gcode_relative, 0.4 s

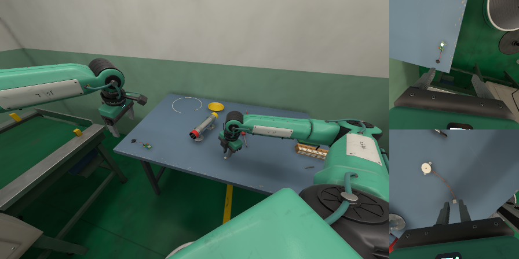R 446 -369 42, 0 -3 -100, -99 -11 1, 23. L 615 50 249, 19 10 -98, -78 62 -9, 92. Camera 131 -37 580, 68 -31 -66, -42 -91 0

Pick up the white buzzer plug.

T1 G91 G1 X0.8 Y-2.7 Z1.5 A15.9 B1.5 C0.2 S25.7
T2 G91 G1 X6.9 Y-15.2 Z-29.0 A-6.4 B-8.5 C28.3 S84.3
